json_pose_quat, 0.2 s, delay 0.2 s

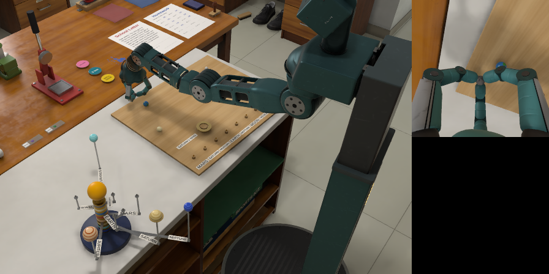R 745 -58 50, 3 0 -100, -96 26 -3, 12, tips 0 -14 136, 12 7 136, -12 7 136. Base. Camera -188 1018 1167, 36 -63 -69, -86 -51 2
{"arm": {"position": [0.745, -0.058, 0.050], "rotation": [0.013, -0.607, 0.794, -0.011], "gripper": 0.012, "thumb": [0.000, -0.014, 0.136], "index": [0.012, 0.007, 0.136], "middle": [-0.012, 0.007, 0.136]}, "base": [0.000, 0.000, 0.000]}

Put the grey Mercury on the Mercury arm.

{"arm": {"position": [0.744, -0.055, 0.051], "rotation": [0.013, -0.611, 0.792, -0.011], "gripper": 0.000, "thumb": [0.000, -0.012, 0.135], "index": [0.009, 0.005, 0.133], "middle": [-0.009, 0.005, 0.134]}, "base": [-0.038, -0.003, 0.168]}
